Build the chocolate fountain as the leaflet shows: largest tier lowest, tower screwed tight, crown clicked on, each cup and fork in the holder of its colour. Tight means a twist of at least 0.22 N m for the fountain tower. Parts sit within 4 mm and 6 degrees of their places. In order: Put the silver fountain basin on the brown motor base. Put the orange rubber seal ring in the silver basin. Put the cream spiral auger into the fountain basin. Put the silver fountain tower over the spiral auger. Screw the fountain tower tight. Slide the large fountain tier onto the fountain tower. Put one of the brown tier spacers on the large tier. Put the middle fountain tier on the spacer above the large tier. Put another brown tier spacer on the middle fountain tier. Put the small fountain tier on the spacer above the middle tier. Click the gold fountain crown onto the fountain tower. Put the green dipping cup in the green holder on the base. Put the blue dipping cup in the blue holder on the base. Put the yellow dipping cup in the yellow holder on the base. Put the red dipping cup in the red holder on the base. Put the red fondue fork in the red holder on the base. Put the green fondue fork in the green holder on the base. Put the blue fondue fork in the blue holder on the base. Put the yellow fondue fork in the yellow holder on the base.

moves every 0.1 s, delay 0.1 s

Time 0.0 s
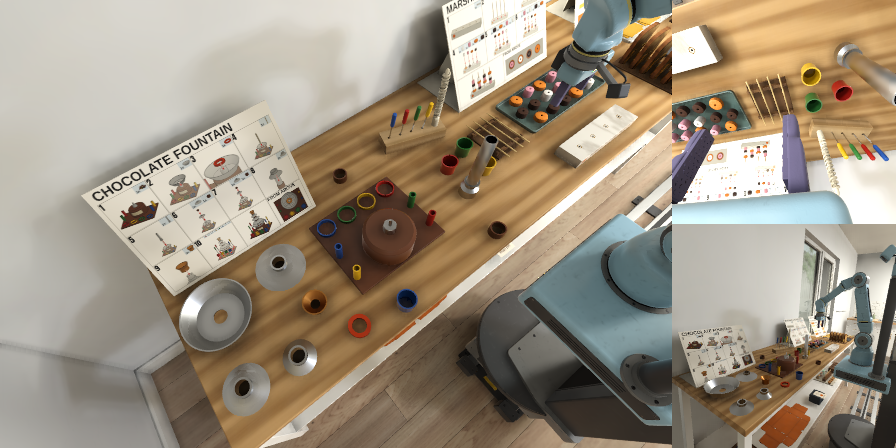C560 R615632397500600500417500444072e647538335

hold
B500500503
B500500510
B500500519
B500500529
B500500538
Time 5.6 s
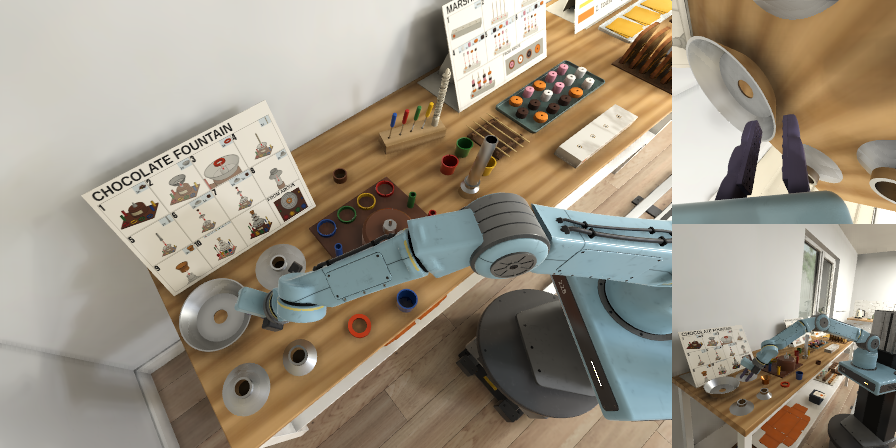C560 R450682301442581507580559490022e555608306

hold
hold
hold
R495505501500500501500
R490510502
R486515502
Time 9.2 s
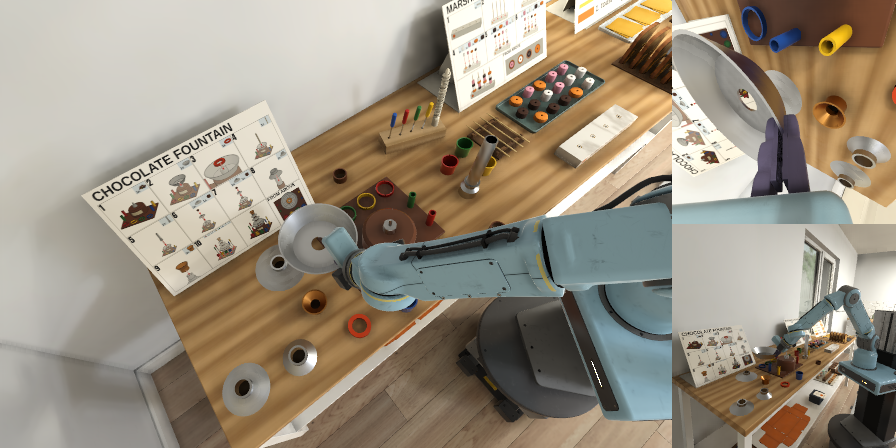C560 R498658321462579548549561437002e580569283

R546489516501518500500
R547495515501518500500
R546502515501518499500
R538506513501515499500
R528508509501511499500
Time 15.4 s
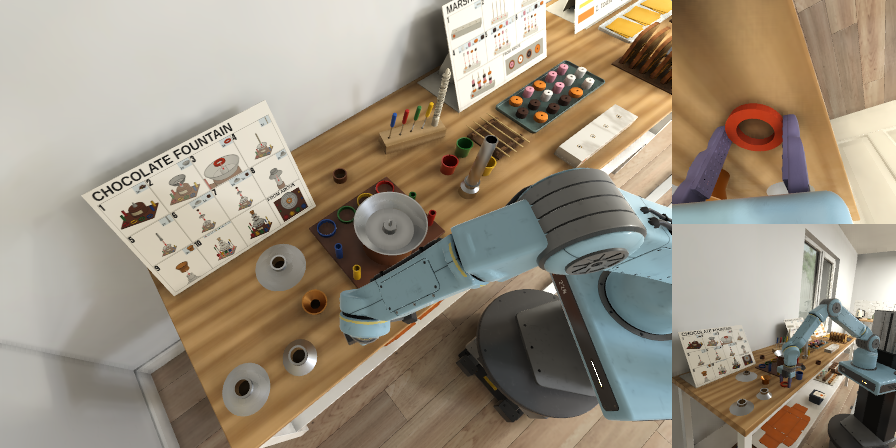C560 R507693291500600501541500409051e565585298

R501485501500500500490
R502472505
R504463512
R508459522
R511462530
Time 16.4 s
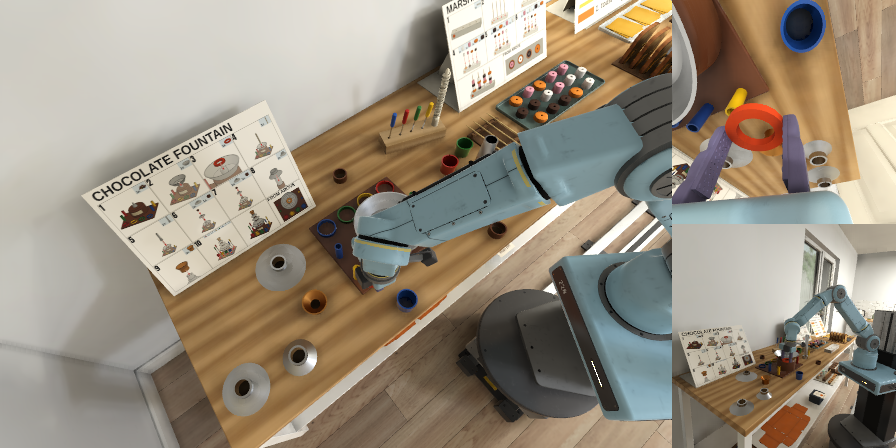C560 R515665312500600500541500409051e581565311

R516485545
R516494546
R515502543
R511508533
R507509522
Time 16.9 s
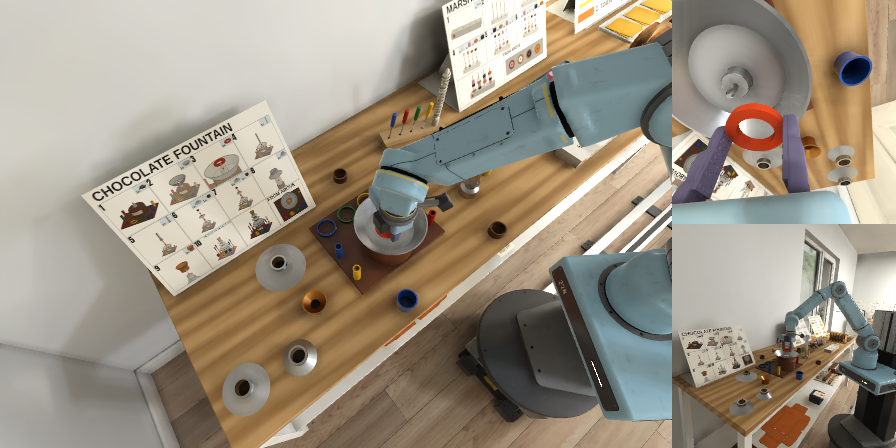C560 R525659336500600500541500409051e589559322

R503507510501499500500
hold
hold
hold
R501503500
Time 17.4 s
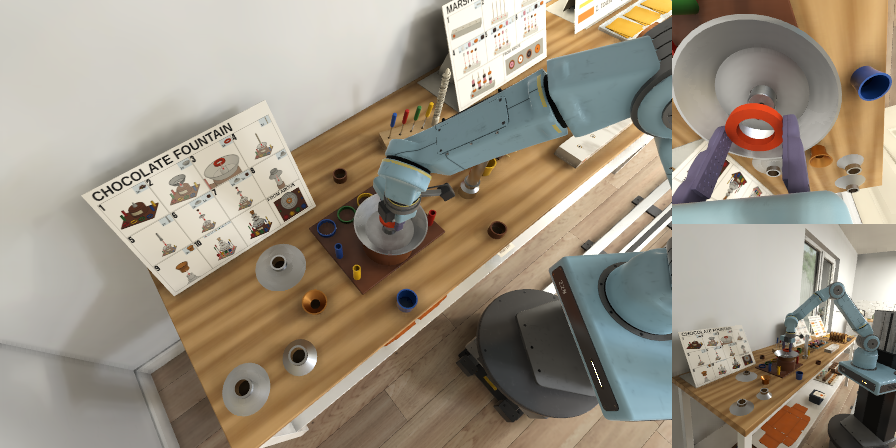C560 R527661342500600501542500409051e589560325

R501508500
R500514501
R500518501
R500517500501500501500
R500515500
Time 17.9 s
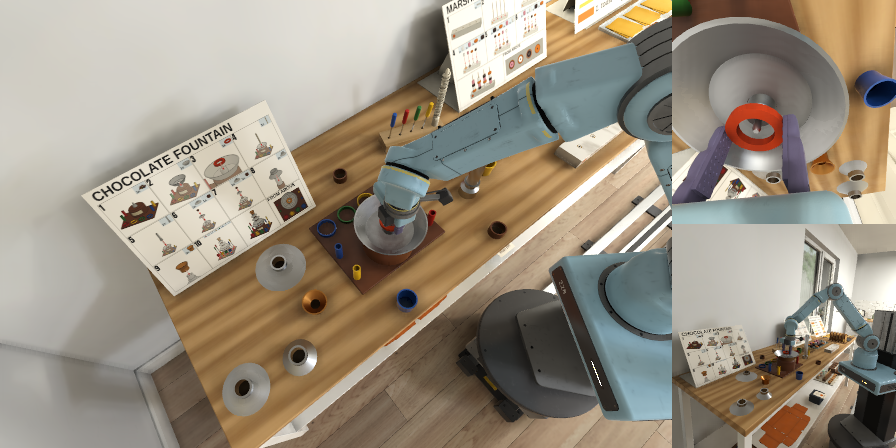C560 R527667342501600501541500409051e587562326

R500512500
R500511500
R500509500
R500507500
R500504500
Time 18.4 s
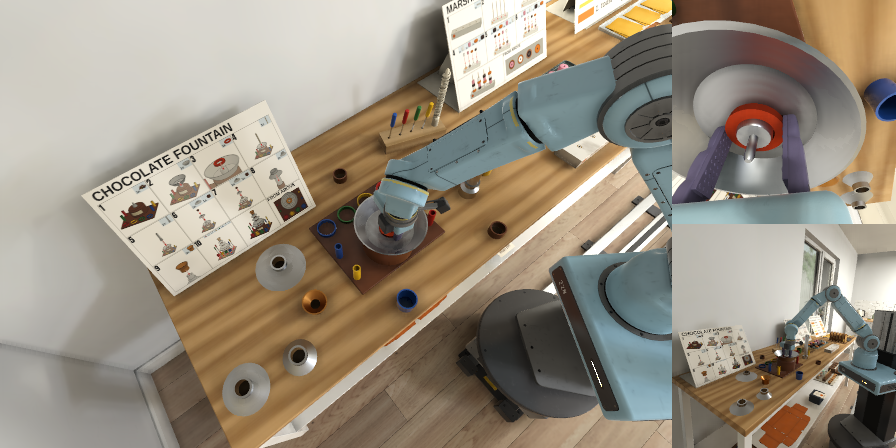C560 R527673342500600501542501409051e584565326

hold
hold
R500502500500500499514
R500502500500500499513
hold
hold
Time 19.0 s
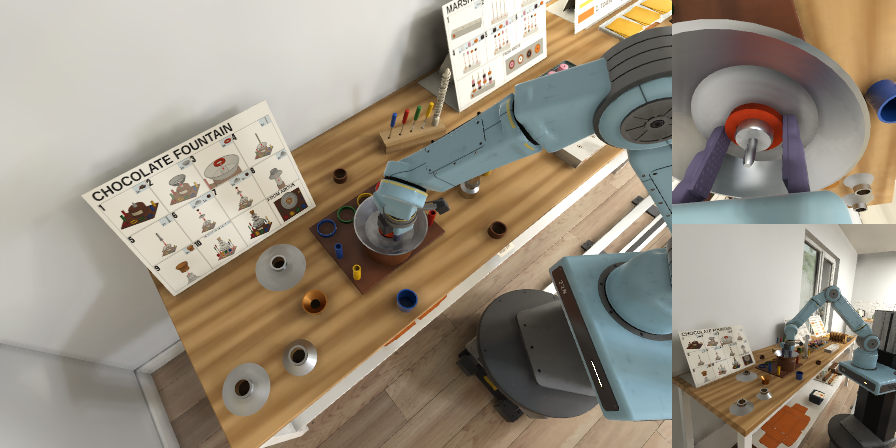C560 R527674342500600501542501409057e584566326

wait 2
R500500500
R501496499
R501487498
R502476499
R504473508
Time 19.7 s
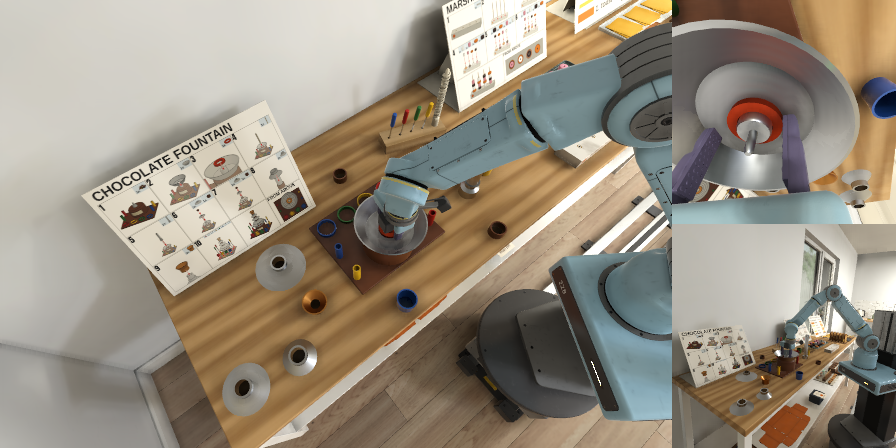C560 R528670341500600501541501409064e585564326

R509477522
R513481535
R517484543
R519485548499500500469
R519485550
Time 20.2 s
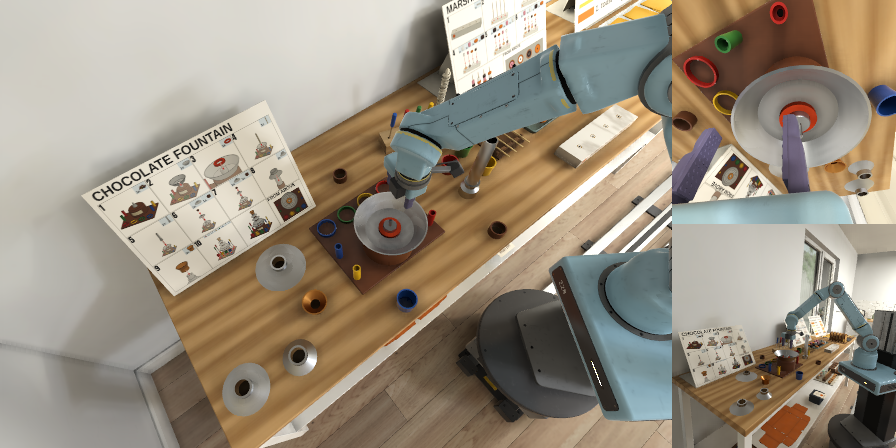C560 R535659357500600501542501409064e594559330

R518485550
R518484548
R519484548
R519484549
R518484549
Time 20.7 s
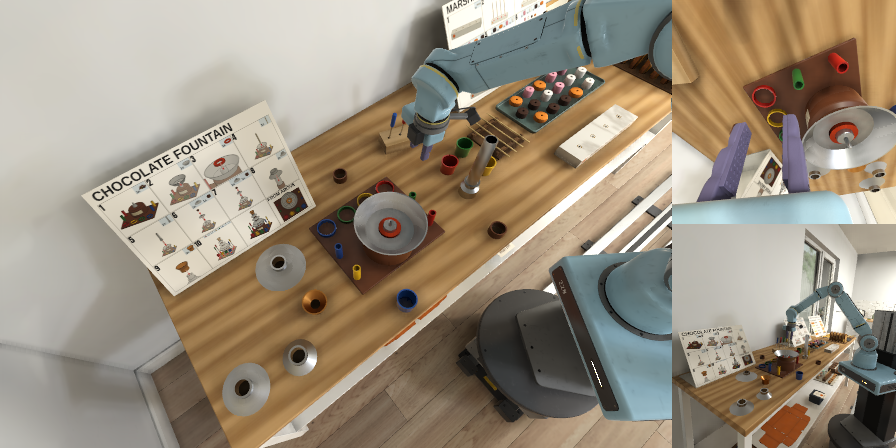C560 R546650384500600500542500409033e602557342

R518484548
R519484548
R519485548
R519484550
R519485549
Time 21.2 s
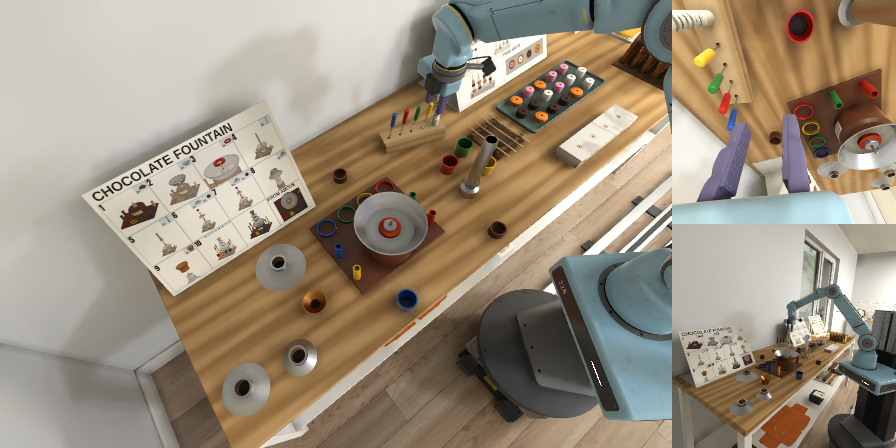C560 R557641410500600500542500409033e608560353

R519487549
R518488549
R516492543
R512497531
R507500518
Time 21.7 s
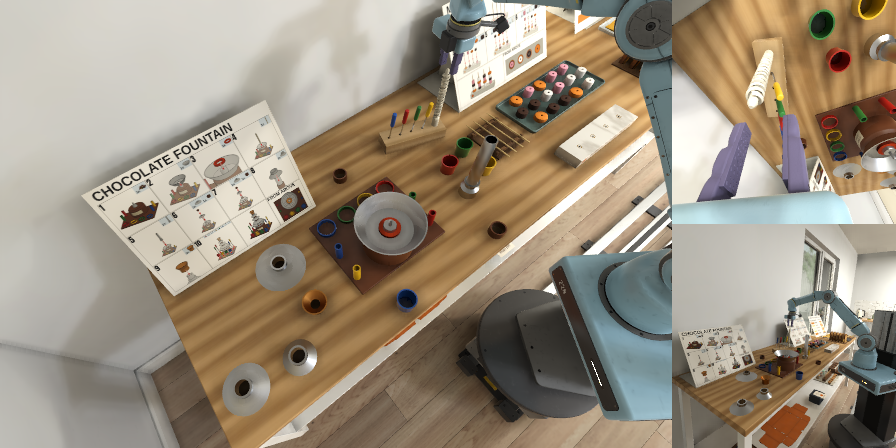C560 R567635434501600500542500409033e611568366

hold
R501500501
hold
R500500500
R499504500
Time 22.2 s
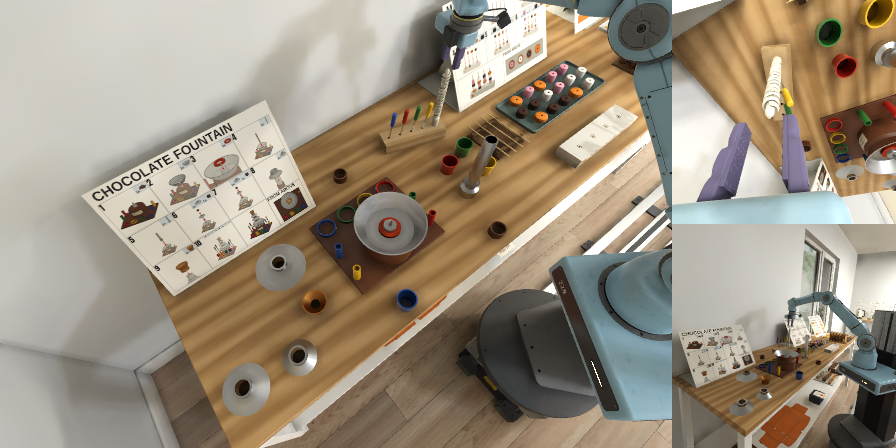C560 R569635437501600500542500409033e611571369

R499510500500501500500
R499517501
R500523501
R499525501
R499523502
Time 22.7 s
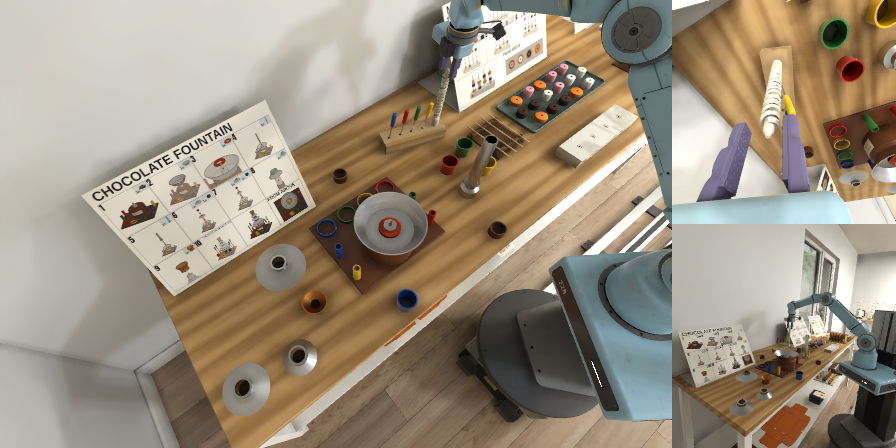C560 R568643437501600500541500409033e611572370

R499517502
R500511502
R499505501
hold
hold
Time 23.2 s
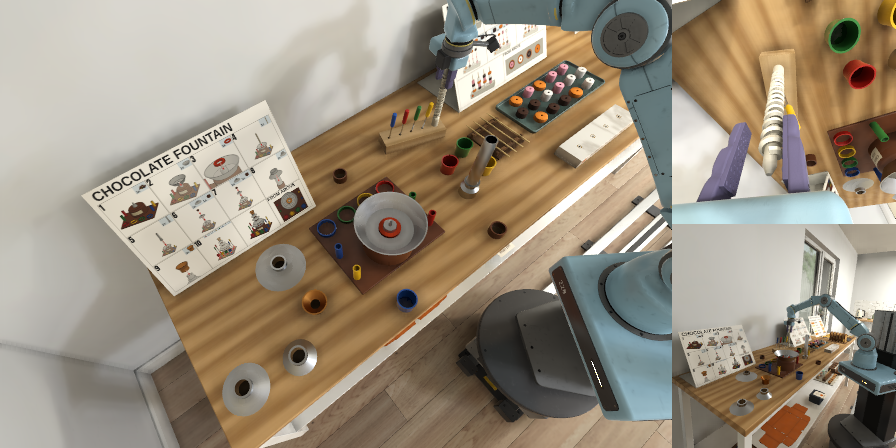C560 R568650438501600500541500409033e610575372

R500500500500500500467
hold
hold
hold
hold
hold
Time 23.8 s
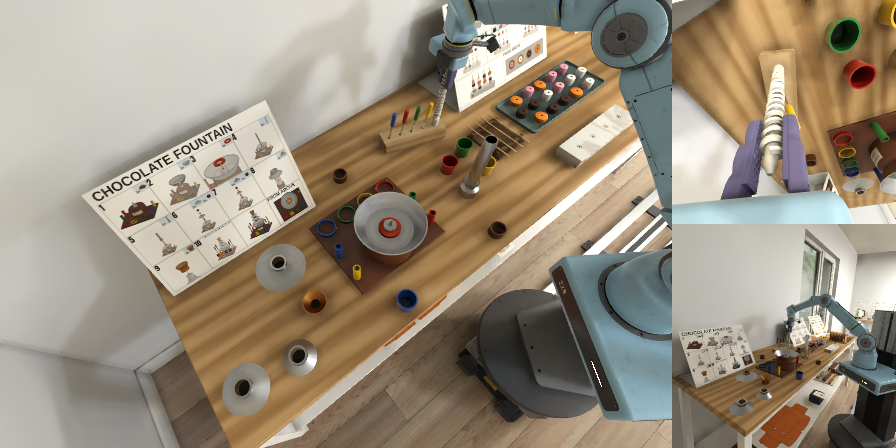C560 R568650438501600500541500409018e610575372

R500499500
R500495500
R500490500
R501482500
R501476500
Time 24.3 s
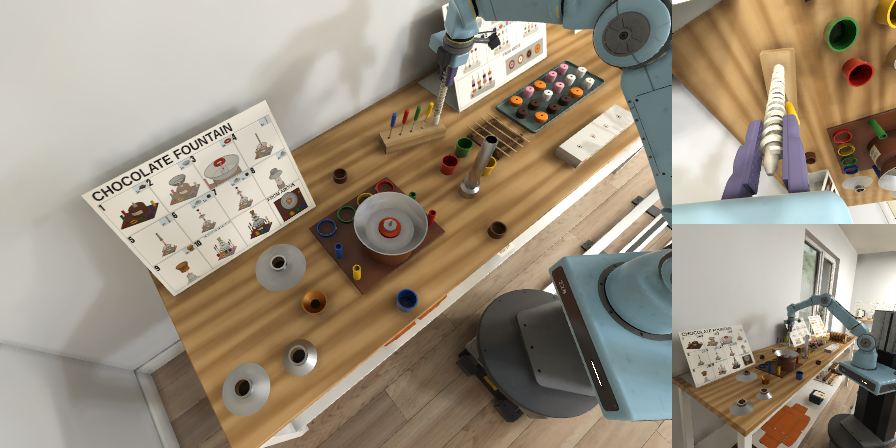C560 R568647438501600500541500409018e610575372

R501474498
R501476494
R503481481
R504486466
R502489455
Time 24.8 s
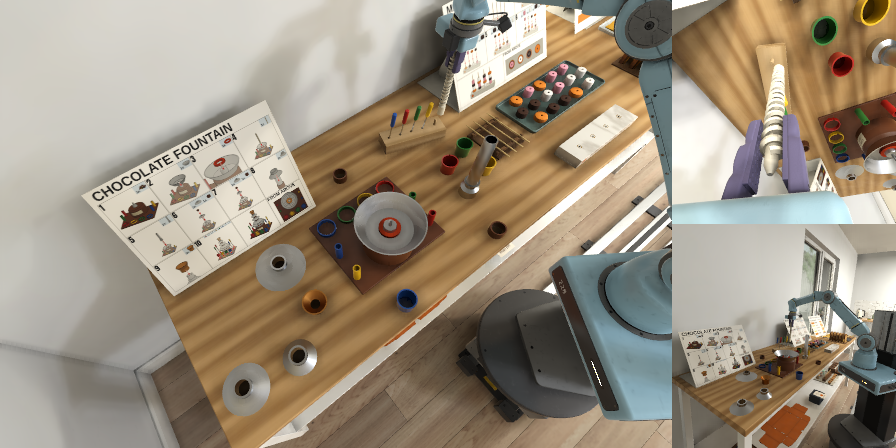C560 R569635432501600500541500409018e612569367

R498491449
R495492448
R491492447
R488492447
R486492448
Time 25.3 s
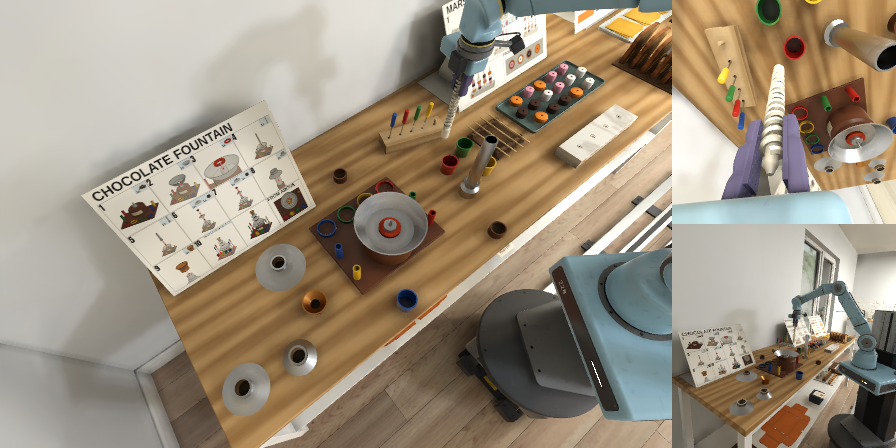C560 R565631405500600501541500409018e616554349

R484492449
R481493450
R479494451
R477494452
R475495453
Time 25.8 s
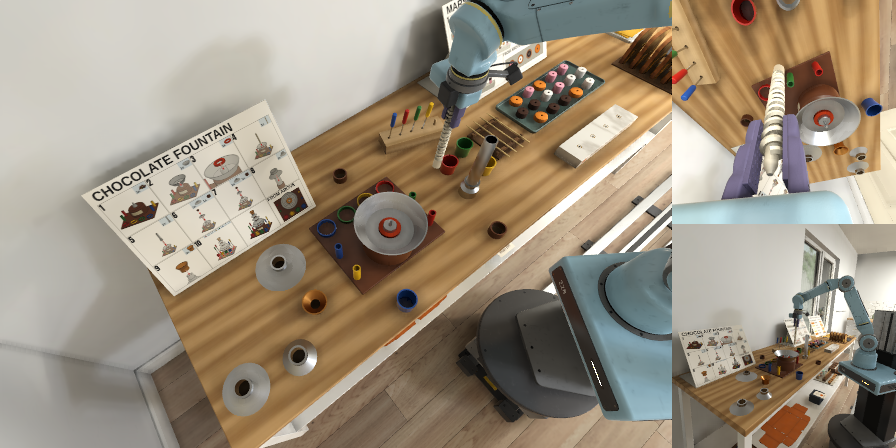C560 R555627378500600500541500409018e616547334

R472496454
R470497456
R468499457
R465502461
R464504466
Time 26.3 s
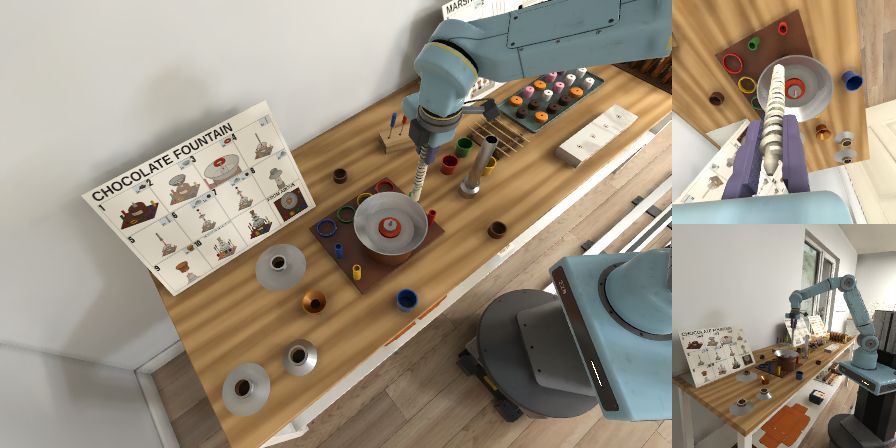C560 R538625355500600500541500409018e610548326

R470504474
R479503483
R489502493
hold
hold
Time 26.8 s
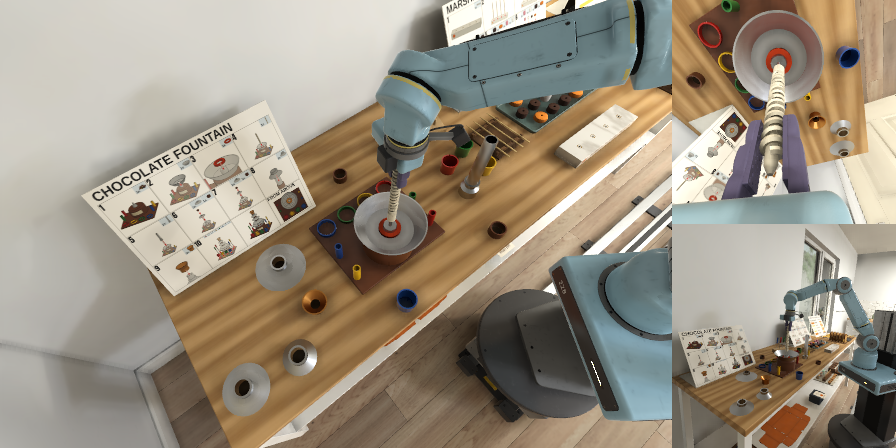C560 R525627345501600500541500409018e601552324

hold
R500502501
R500505501
R500508501
R500509501
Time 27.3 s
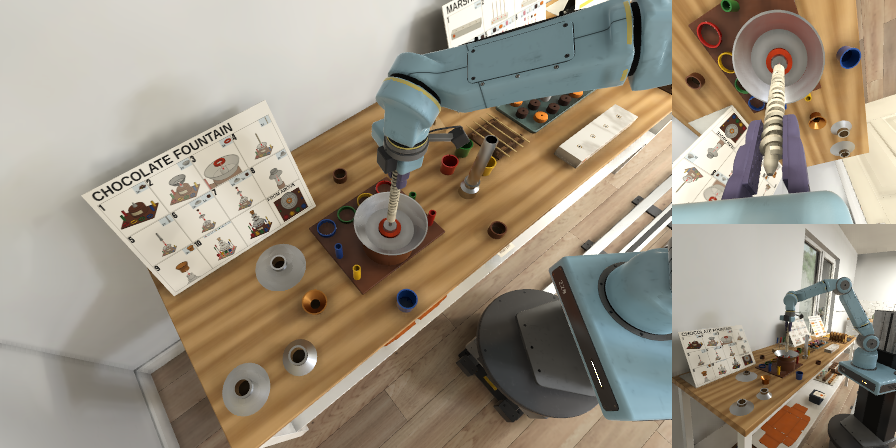C560 R525628346500600500541500409018e600552324

R500509501
R500509500
R500509500
R500508500
R500507500
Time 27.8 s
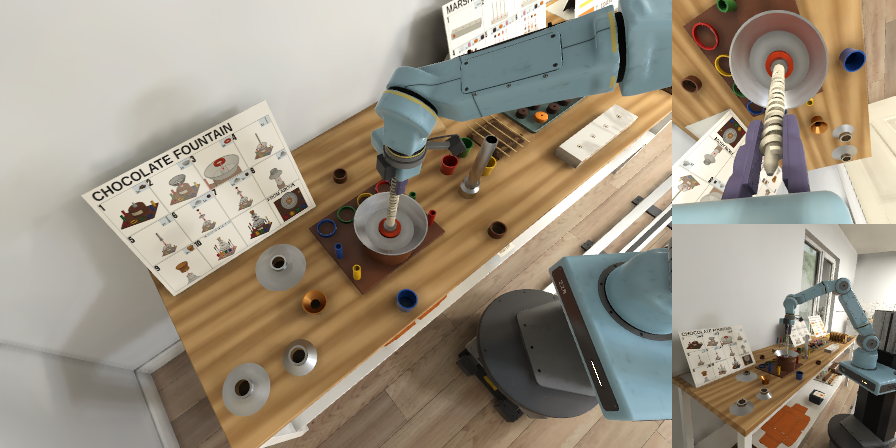C560 R525633346500600500541500409018e599553325

R500505500
R500503500
hold
hold
R500501500500499500514
R500501500500499500513
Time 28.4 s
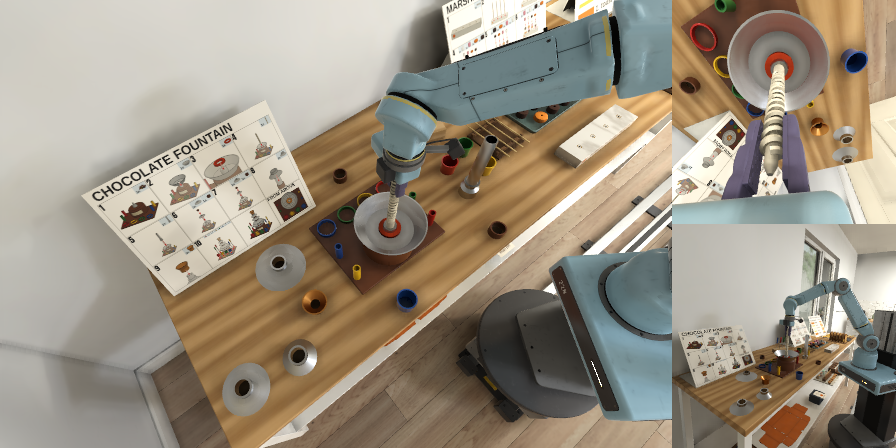C560 R526635346500600500541500409018e598554325

R500501500500500500500
hold
R500498499
R500495499
R501487498
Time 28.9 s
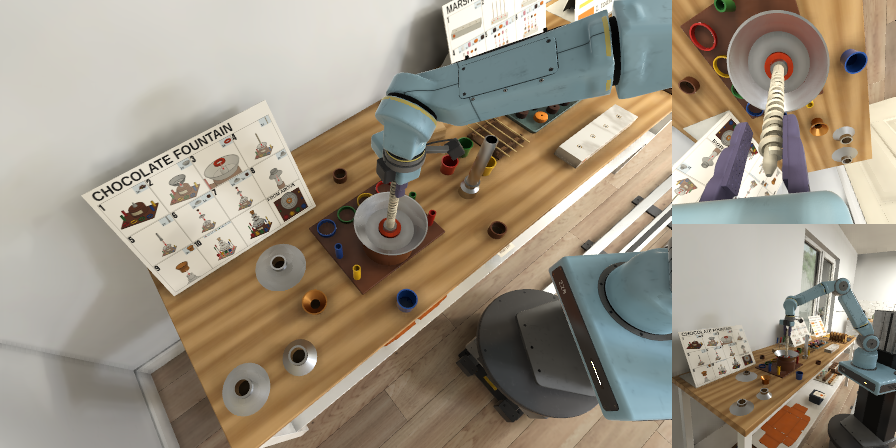C560 R526635345500600500541500409031e598554325

R501478498
R503473500
R506473503
R514480509
R525493516
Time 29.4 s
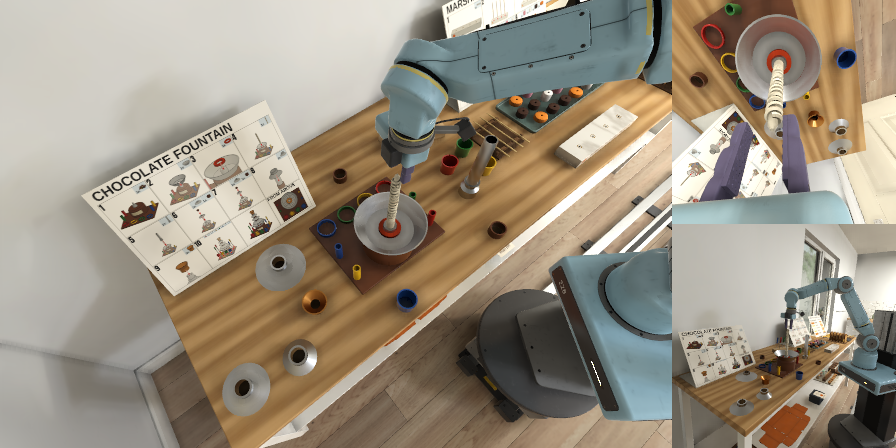C560 R528622346500600500541500409031e603551323

R534504522500500500513
R539510526
R541512527
R540514527
R540514526
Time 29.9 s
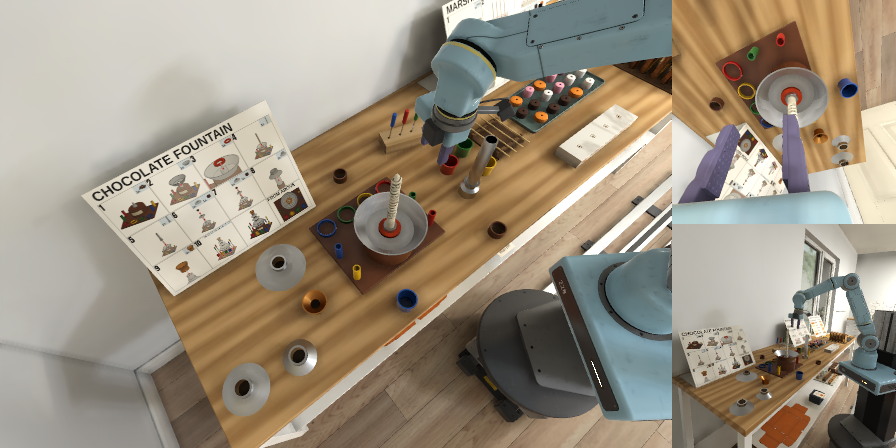C560 R548626358500600500541500409044e615545324

R541515526
R540515526
R540515527
R540515527
R539516526
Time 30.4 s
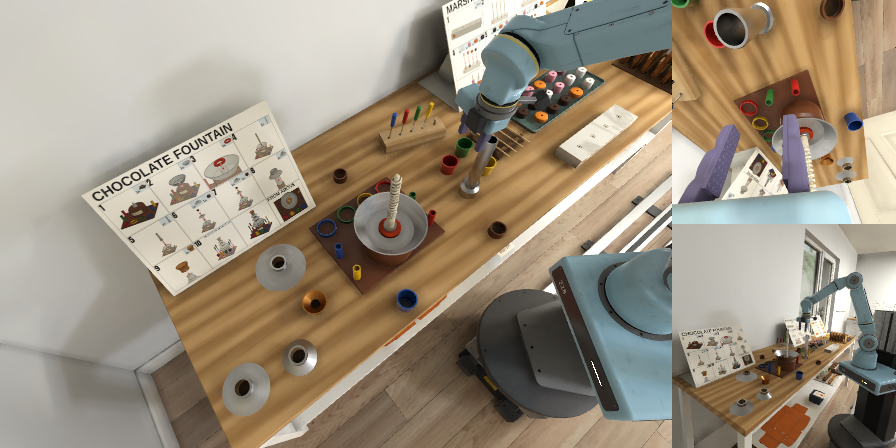C560 R570634372500600500541500409044e624542326

R533515521
R524511515
R514507509
R506503504
hold
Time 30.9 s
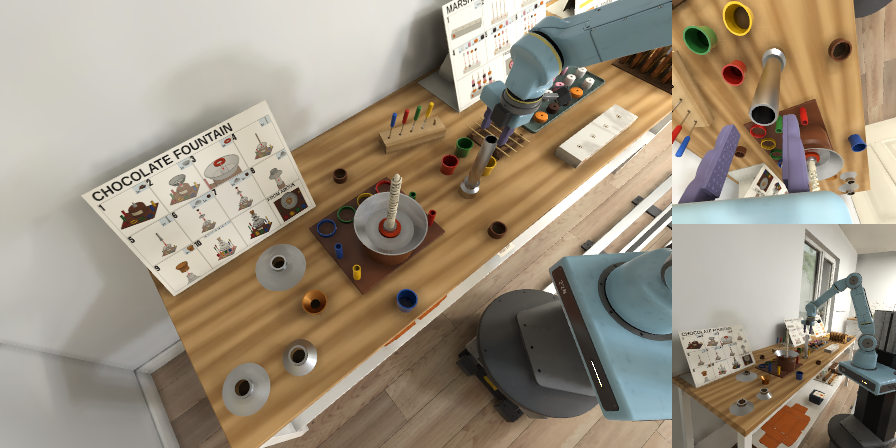C560 R584640380500600500541500409044e628542329

hold
R500506500
R500513501
R500519501500500499500
R500522502
